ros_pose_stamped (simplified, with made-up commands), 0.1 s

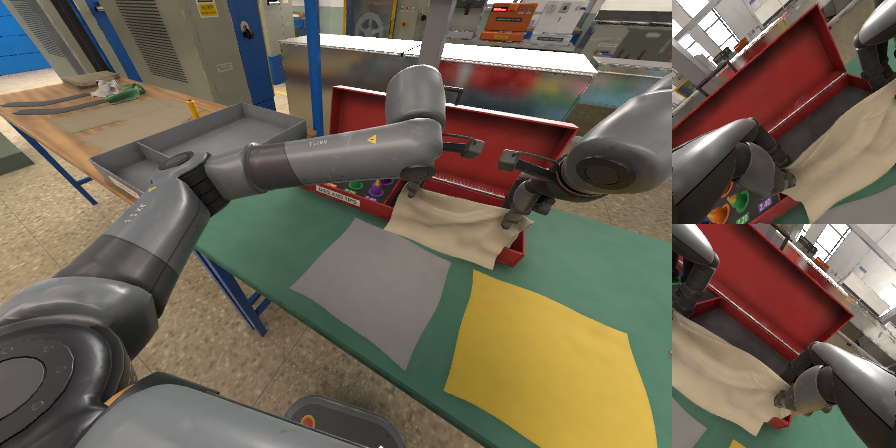R 503 -223 117, -1 1 -100, 96 -29 -1, 0, tips 16 42 124, 24 56 125, 6 56 125, -14 43 57. L 557 -48 120, -1 -1 -100, -96 27 1, 0, tips 16 -36 124, 24 -51 125, 6 -51 125, -14 -43 57. Base. Head 14 46. Camera 128 20 417, 68 17 -72, 25 -97 0
right_pose: {position: {x: 0.5034, y: -0.2232, z: 0.1175}, orientation: {x: -0.802, y: -0.597, z: 0.000, w: 0.004}}
right_gripper: {position: 0.0000}
right_thumb: {thumb_x: 0.0161, thumb_y: 0.0415, thumb_z: 0.1242}
right_index: {index_x: 0.0243, index_y: 0.0562, index_z: 0.1251}
right_middle: {middle_x: 0.0056, middle_y: 0.0562, middle_z: 0.1253}
right_ring: {ring_x: -0.0136, ring_y: 0.0430, ring_z: 0.0566}
left_pose: {position: {x: 0.5572, y: -0.0482, z: 0.1196}, orientation: {x: 0.602, y: -0.798, z: 0.000, w: 0.007}}
left_gripper: {position: 0.0000}
left_thumb: {thumb_x: 0.0164, thumb_y: -0.0359, thumb_z: 0.1242}
left_index: {index_x: 0.0238, index_y: -0.0510, index_z: 0.1251}
left_middle: {middle_x: 0.0056, middle_y: -0.0513, middle_z: 0.1246}
left_ring: {ring_x: -0.0136, ring_y: -0.0430, ring_z: 0.0566}
base: {forward: 0.0000, left: 0.0000, turn_left: 0.000}
head: {pan: 0.249, tilt: 0.798}

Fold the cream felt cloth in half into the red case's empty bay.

right_pose: {position: {x: 0.5036, y: -0.2233, z: 0.1383}, orientation: {x: -0.802, y: -0.598, z: 0.001, w: 0.004}}
right_thumb: {thumb_x: 0.0190, thumb_y: 0.0598, thumb_z: 0.1176}
right_index: {index_x: 0.0232, index_y: 0.0470, index_z: 0.1218}
right_middle: {middle_x: 0.0056, middle_y: 0.0470, middle_z: 0.1204}
right_ring: {ring_x: -0.0133, ring_y: 0.0423, ring_z: 0.0570}
left_pose: {position: {x: 0.5564, y: -0.0485, z: 0.1404}, orientation: {x: 0.602, y: -0.798, z: -0.001, w: 0.007}}
left_thumb: {thumb_x: 0.0185, thumb_y: -0.0551, thumb_z: 0.1173}
left_index: {index_x: 0.0229, index_y: -0.0413, index_z: 0.1214}
left_middle: {middle_x: 0.0056, middle_y: -0.0432, middle_z: 0.1201}
left_ring: {ring_x: -0.0133, ring_y: -0.0423, ring_z: 0.0570}
base: {forward: -0.0001, left: 0.0000, turn_left: 0.001}
